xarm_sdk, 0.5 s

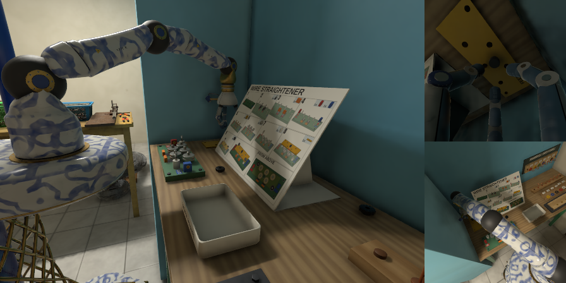R 639 243 85, 0 0 -100, 93 36 0, 36, tips 0 -26 147, 23 13 147, -22 13 147. Base. Camera 285 -586 280, 31 90 -29, 95 -32 1
arm.set_servo_cartesian([639.0, 243.4, 84.6, -180.0, 0.1, 110.8])
arm.set_gripper_position(214)
arm.move_thumb(0.0, -25.6, 146.6)
arm.move_index(22.7, 13.2, 147.0)
arm.move_middle(-22.4, 12.8, 146.8)
base.move(0.0, 0.0, 0.0)

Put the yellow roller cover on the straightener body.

arm.set_servo_cartesian([639.4, 243.5, 80.0, -180.7, 0.2, 110.5])
arm.move_thumb(0.0, -25.7, 146.5)
arm.move_index(22.8, 13.2, 146.9)
arm.move_middle(-22.2, 12.5, 146.7)
base.move(0.0, 0.2, 0.0)
